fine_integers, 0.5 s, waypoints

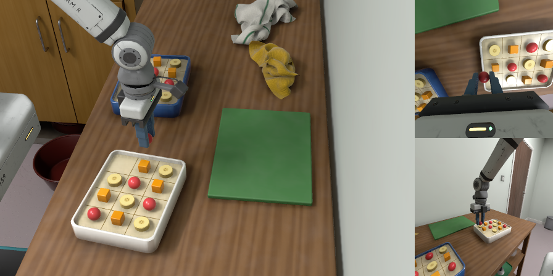R 495 29 102, 0 0 -100, -13 -99 0, 25. Base. Camera 756 -776 840, -12 74 -67, 99 13 -3
49491,2879,10243,-31322,2092,8,2480,0,0,0

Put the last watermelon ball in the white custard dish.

44257,228,9040,-31372,2142,130,2321,14,0,-4
